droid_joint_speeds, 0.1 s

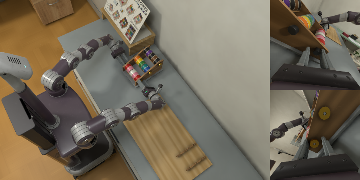R joints 3 90 17 25 -98 -86 -89, 589 2 59, 1 99 -14, 73 -10 -67, 46. L joints 24 89 17 19 -116 -94 -111, 577 202 57, 9 -95 -31, -94 -18 30, 36. Torso joints 654. Base. Camera 86 -603 1548, 26 35 -90, 83 -55 2

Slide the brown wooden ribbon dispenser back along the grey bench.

[0.14, -0.30, 0.26, 0.19, -0.08, -0.08, -0.16, 0.51, 0.08, -0.51, 0.42, 0.22, -0.05, 0.00, -0.15, 0.62, 0.001, 0.000, 0.000, 0.00]
